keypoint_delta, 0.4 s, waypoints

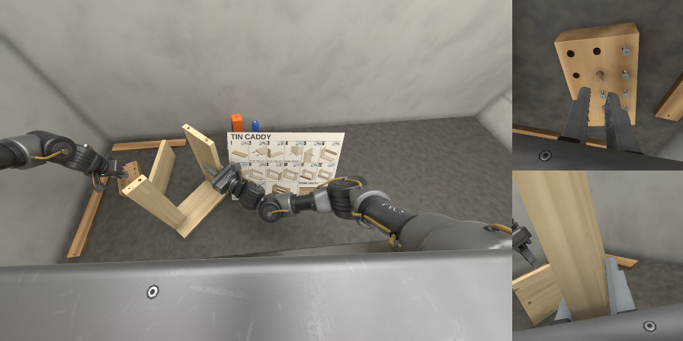R -179 581 387, -79 0 61, 61 1 79, 18. L -556 673 390, -3 97 25, -99 0 -12, 17. Base. Camera 763, 0 85 53, 100 0 0

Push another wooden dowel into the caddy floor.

R499500500512500515490500486 L501534500499500501499500500 B500500500
